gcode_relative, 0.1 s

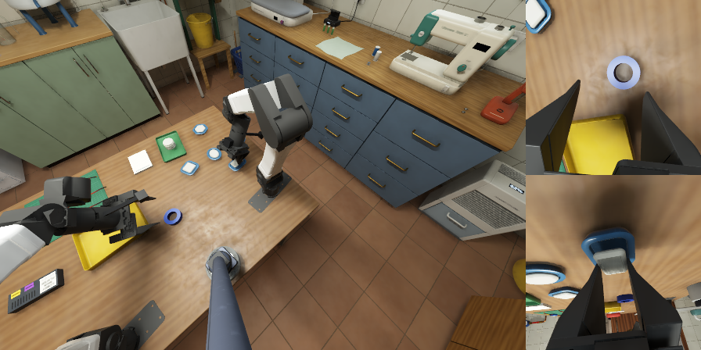R 245 -301 892, 0 51 -86, -100 -1 0, 31. L 257 35 966, 6 -43 -90, -81 50 -29, 75. Camera -116 -51 1489, 33 -38 -86, -75 -66 0

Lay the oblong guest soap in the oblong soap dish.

T1 G91 G1 X-0.9 Y0.3 Z-1.9 A0.0 B0.0 C0.0 S27.7
